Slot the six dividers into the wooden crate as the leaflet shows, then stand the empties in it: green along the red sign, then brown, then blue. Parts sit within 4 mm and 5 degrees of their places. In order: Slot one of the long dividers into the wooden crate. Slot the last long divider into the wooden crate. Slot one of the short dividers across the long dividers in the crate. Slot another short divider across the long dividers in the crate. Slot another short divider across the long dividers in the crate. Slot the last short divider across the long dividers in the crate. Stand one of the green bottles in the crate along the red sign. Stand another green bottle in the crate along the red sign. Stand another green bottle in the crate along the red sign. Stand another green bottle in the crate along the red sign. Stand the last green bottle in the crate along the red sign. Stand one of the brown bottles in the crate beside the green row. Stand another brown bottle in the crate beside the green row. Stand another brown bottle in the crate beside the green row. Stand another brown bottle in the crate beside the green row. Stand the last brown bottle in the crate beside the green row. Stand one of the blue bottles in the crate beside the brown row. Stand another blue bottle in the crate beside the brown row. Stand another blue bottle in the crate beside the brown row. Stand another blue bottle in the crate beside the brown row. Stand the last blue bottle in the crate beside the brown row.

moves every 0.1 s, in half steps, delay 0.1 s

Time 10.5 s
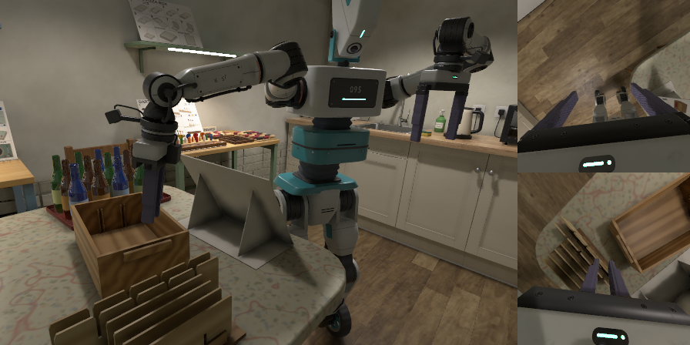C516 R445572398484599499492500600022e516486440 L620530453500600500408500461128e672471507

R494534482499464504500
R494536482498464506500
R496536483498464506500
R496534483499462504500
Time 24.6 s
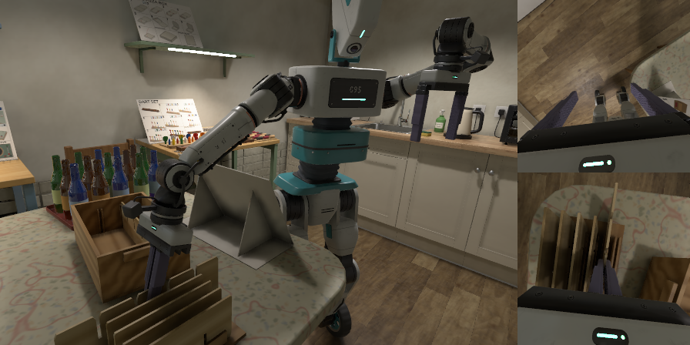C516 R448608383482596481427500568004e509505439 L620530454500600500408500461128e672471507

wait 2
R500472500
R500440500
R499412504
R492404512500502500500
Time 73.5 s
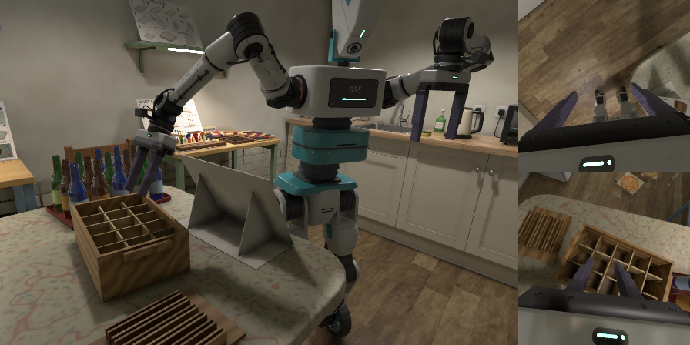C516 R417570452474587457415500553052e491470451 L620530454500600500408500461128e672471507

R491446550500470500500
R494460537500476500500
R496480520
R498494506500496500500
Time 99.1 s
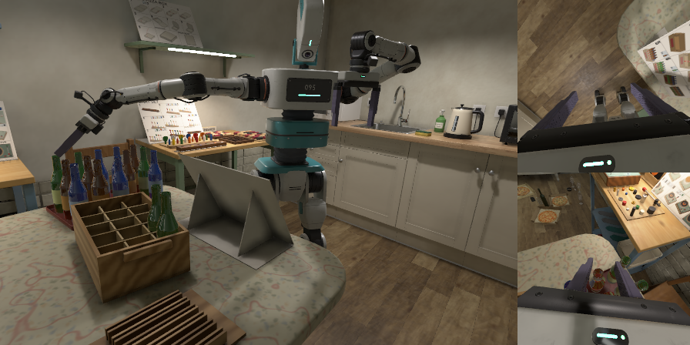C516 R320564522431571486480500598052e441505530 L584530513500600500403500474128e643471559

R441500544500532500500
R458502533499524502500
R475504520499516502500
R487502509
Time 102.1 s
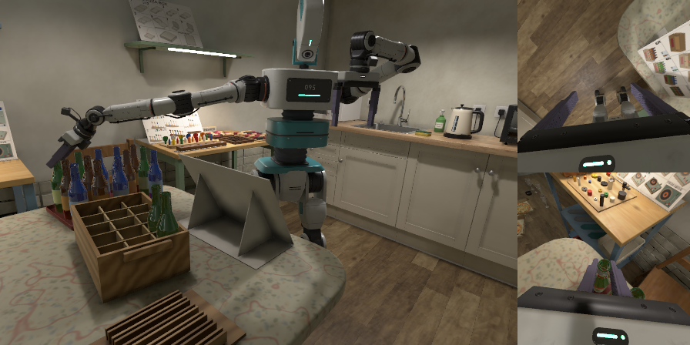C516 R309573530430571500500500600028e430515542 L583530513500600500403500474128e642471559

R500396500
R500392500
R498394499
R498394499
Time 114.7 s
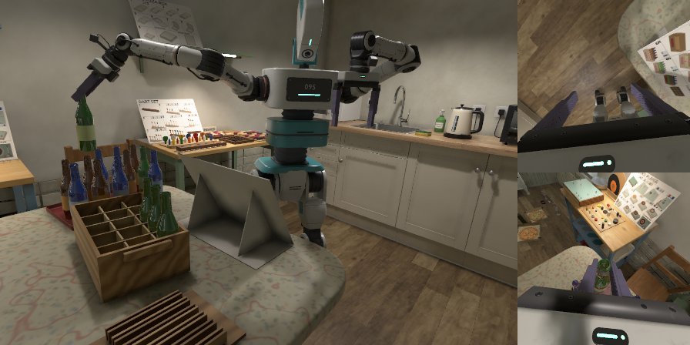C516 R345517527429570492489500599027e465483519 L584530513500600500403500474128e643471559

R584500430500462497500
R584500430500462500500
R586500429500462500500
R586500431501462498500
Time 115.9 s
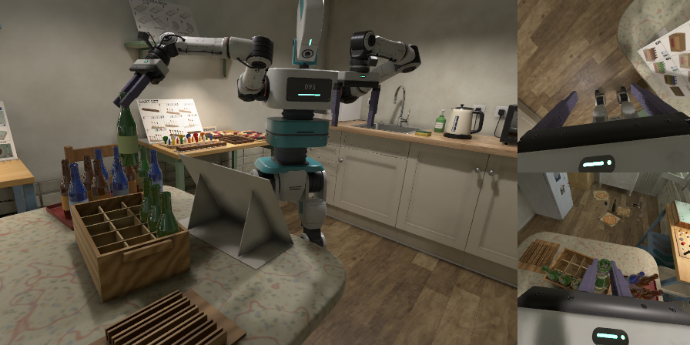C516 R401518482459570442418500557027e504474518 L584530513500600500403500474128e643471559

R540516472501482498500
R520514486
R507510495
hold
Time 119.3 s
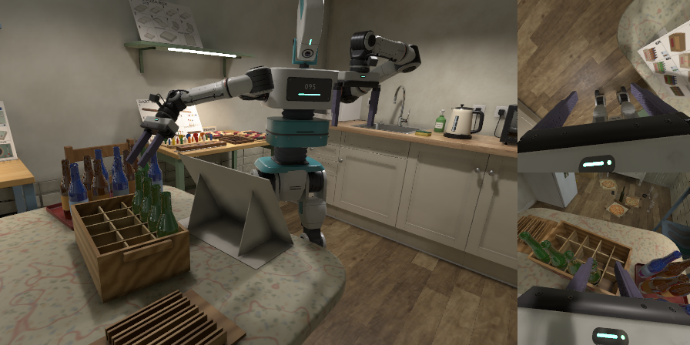C516 R402564493458573447422500563052e501495512 L584530513500600500403500474128e643471559

R465502605507532495500e474490499
R466502606505532494500e467492498
R466504606505530494500e459494499
R465502605505530494500e456492499
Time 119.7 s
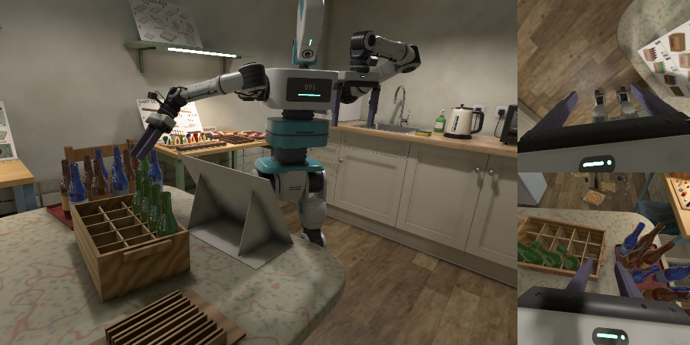C516 R394564516450577461439501579052e494493512 L584530513500600500403500474128e643471559

R466502603505532494500e453494502
R468502604505532494500e449494504
R468502604505532494500e445496505
R468502604504532493500e436496510
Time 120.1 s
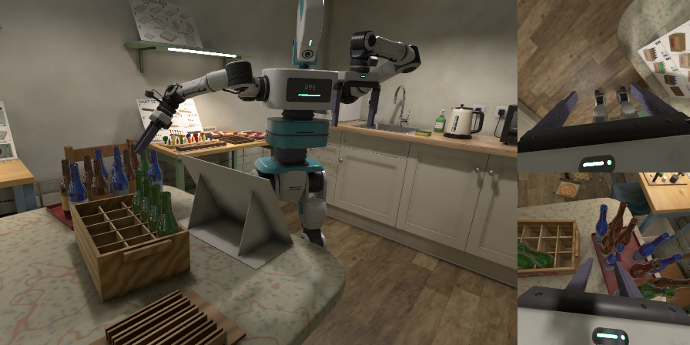C516 R386565542446581478463500593052e482492512 L584530513500600500403500474128e643471559

R469502606504532493500e433498513
R471502604502530494500e433498516
R469502603501530493500
R472500597501530493500
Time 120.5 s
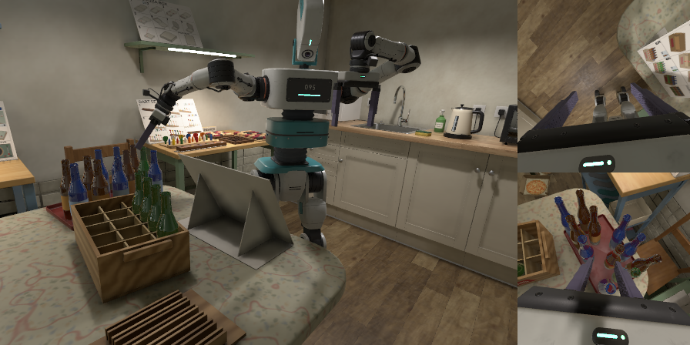C516 R380565562447584490483501598052e466491516 L584530513500600500403500474128e643471559

R475502587502528494500
R482504567501520496500
R488504545501514496500
R493504523501508498500
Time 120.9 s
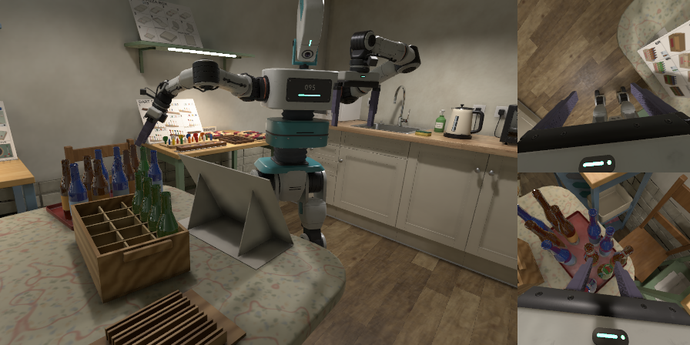C516 R375566577450587499499500600052e455492521 L584530513500600500403500474128e643471559

R496504510
hold
hold
R500500500
hold
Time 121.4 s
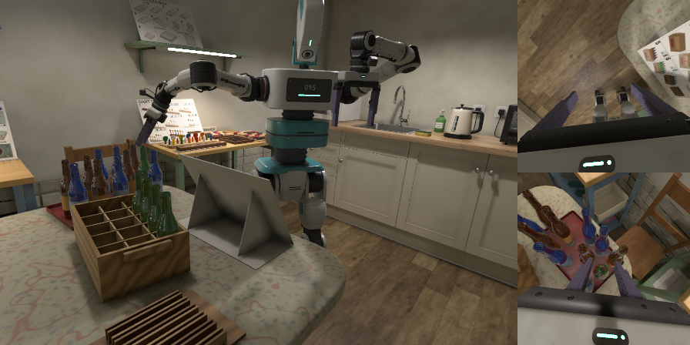C516 R375566579450586500500500600052e454493521 L584530513500600500403500474128e643471559

hold
R500518500
R498538499
R497548500
R499550502
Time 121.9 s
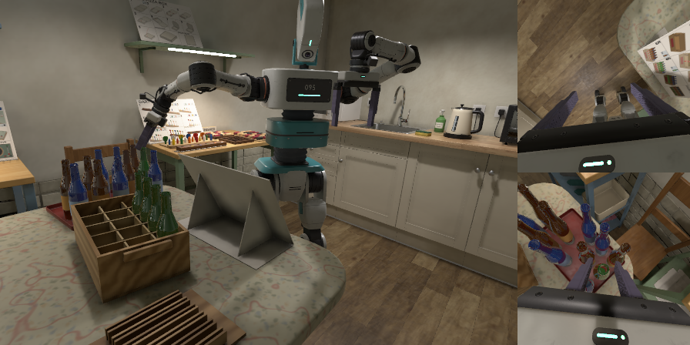C516 R375575579450587500500500600052e453495522 L584530513500600500403500474128e643471559

R500542500
R501532498500500500460
R500520500500500500460
R500510500500500500460
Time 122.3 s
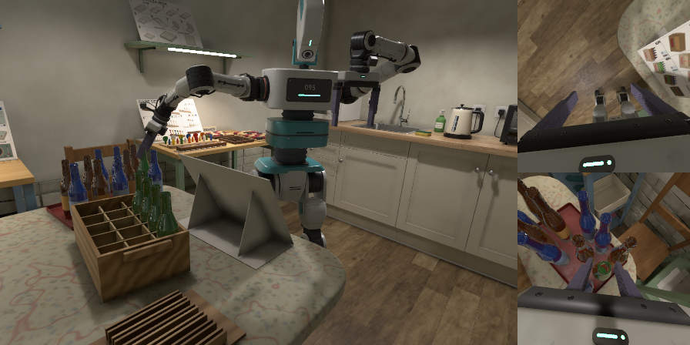C516 R374581579450586500500500600032e451497522 L584530513500600500403500474128e643471559

R500502500500500500460
R503500500500500500490
R500500500500500500490
R500500500500500500490
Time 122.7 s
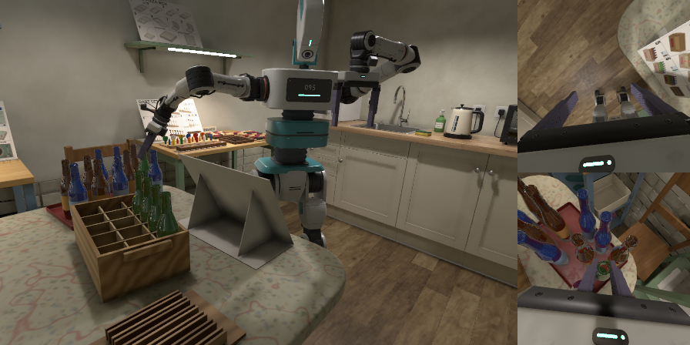C516 R375581579450586500500500600028e451497522 L584530513500600500403500474128e643471559

hold
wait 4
R500468500
R500434500
R500408500
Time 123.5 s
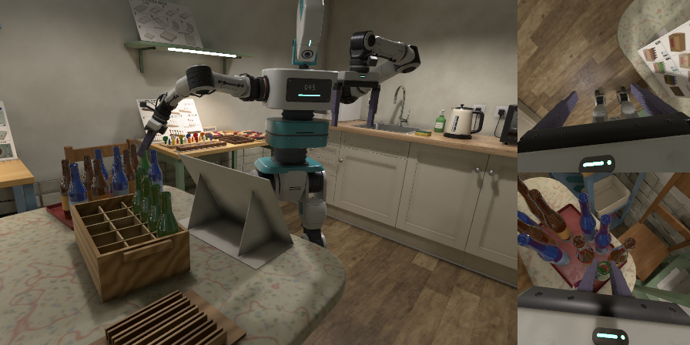C516 R375571579450587500500500600028e453495522 L583530513500600500403500474128e642471559

R500394500e517468496
R500388500e514468499
R500388500e513470500
R499390502
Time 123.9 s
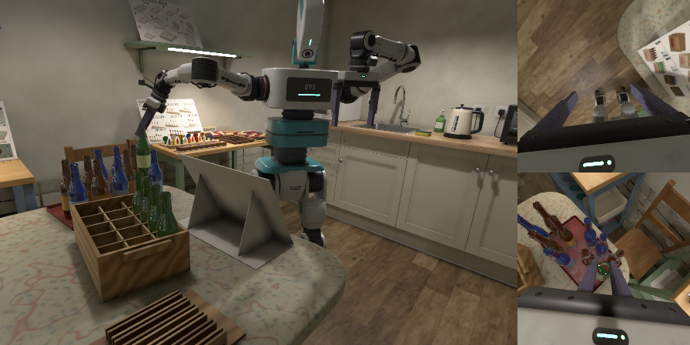C516 R375550579450587500500500600028e456488521 L584530513500600500403500474128e643471559

R498390499
R499390492
R503396481500498500500
R508420460500488500500
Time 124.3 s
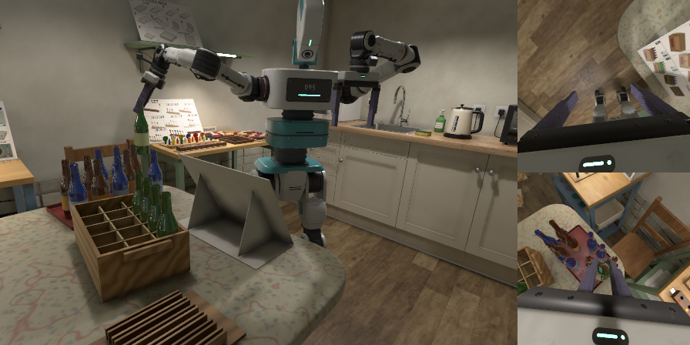C516 R375526577451587500499500600028e458482522 L584530513500600500403500474128e642471559

R514446435500474503500
R518472412500466503500
R522488398500464500500
R525496392500462500500
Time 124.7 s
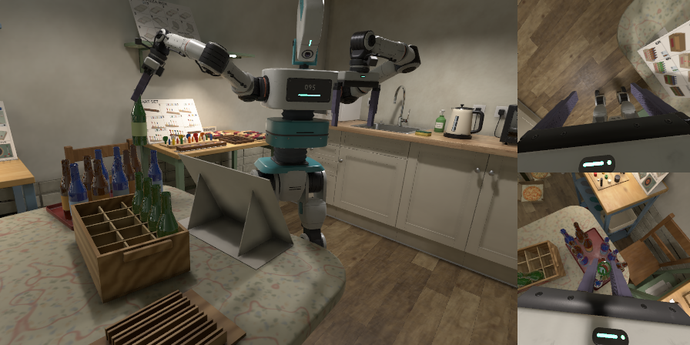C516 R380518556452587487473500596028e467479519 L584530513500600500403500474128e642471559

R526498390500460500500
R528500392498462499500e543504487
R528500392498462499500
R528500392500462500500
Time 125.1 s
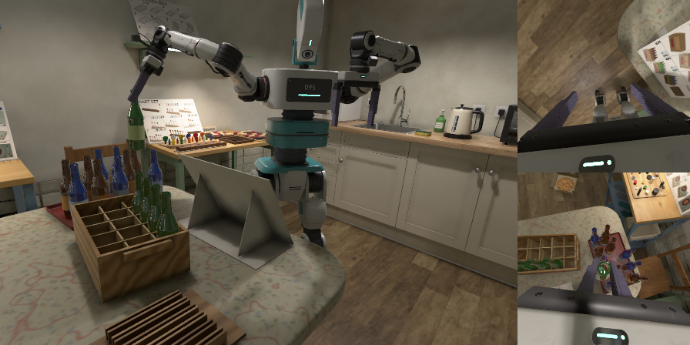C516 R386519532458587473446500584028e477480516 L583530513500600500403500474128e642471559

R529498393500462500500
R528496392499462502500
R526498393497462500500
R528500397498462499500
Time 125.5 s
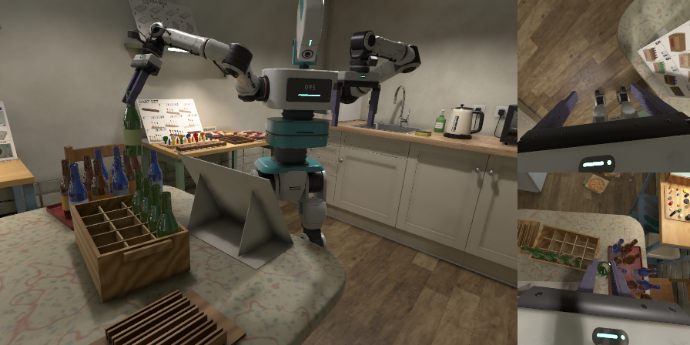C516 R392519511466587463427500568028e484480515 L584530513500600500403500474128e643471559

R527502404500464500500
R520508428500472500500
R512514452499482502500
R507514477
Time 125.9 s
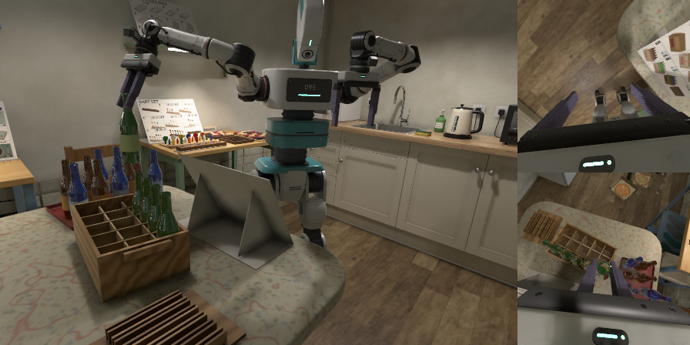C516 R396521494474587457414500551028e486480515 L584530513500600500403500474128e643471559

R502510491498498499500
hold
R500500503500500500500
hold
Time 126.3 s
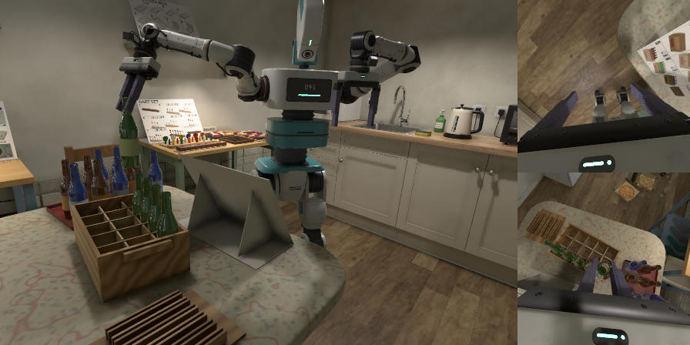C516 R397522493475587456413500550028e486481515 L583530513500600500403500474128e643471559

hold
R500498500
hold
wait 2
R500520500501500498500
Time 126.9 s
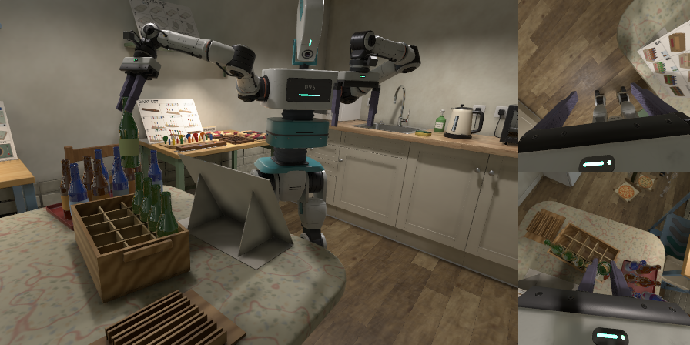C516 R397522493475587457413500550028e486481515 L584530513500600500403500474128e643471559

R500546500
R498572499504500498500
R500588497505500497500
R500600500
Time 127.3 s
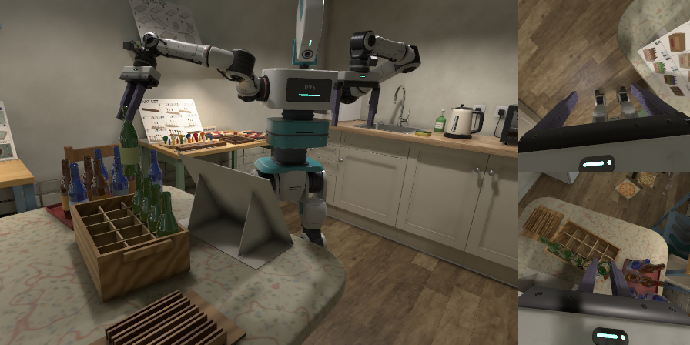C516 R396534493476588459413500550028e486488513 L584530513500600500403500474128e643471559

R500602503
R502602501
R502602501
R502600501
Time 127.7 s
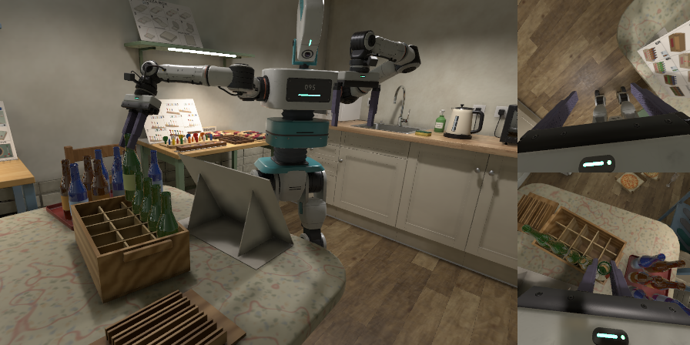C516 R396557493477588459413500550028e487499511 L584530513500600500403500474128e643471559

R500592503
R502572501
R502550501
R502532501
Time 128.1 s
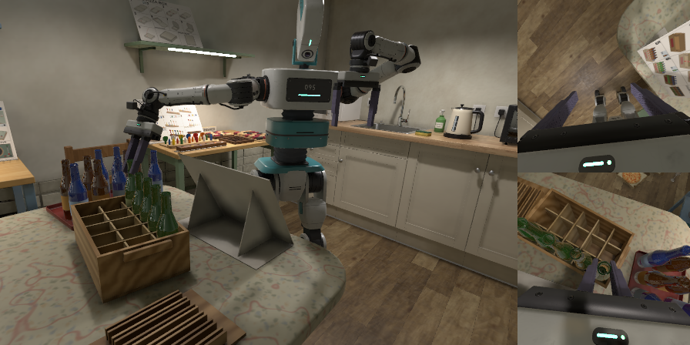C516 R396576493477588459413500550028e486507511 L583530513500600500403500474128e643471559

R500522500500500500524
R500510500
hold
hold
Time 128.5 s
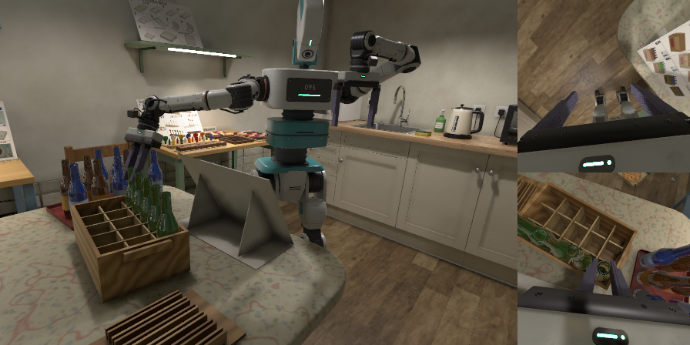C516 R396580493476588459413500550028e486509511 L584530513500600500403500474128e643471559

R500504500
hold
hold
hold
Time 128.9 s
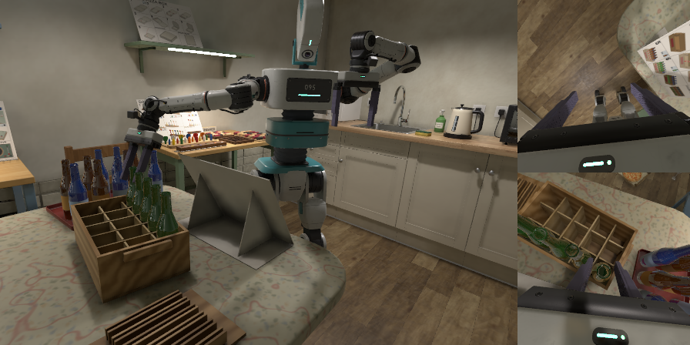C516 R396580493477588459413500550052e486509511 L584530513500600500403500474128e643471559

hold
hold
R500468500
R496438502
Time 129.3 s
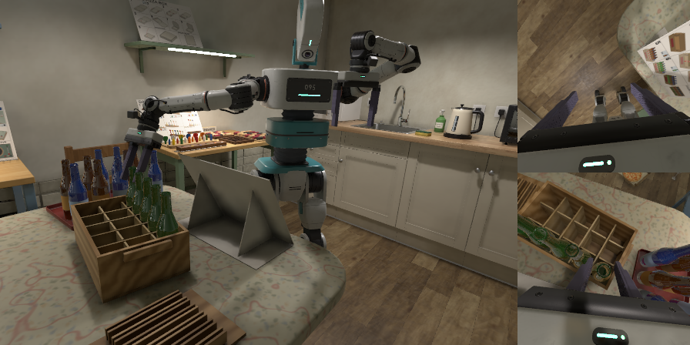C516 R396578493477588459413500550052e486508511 L583530513500600500403500474128e643471559

R478428513496500502500
R454434529492500503500
R429460542488500508500
R414486550484500510500
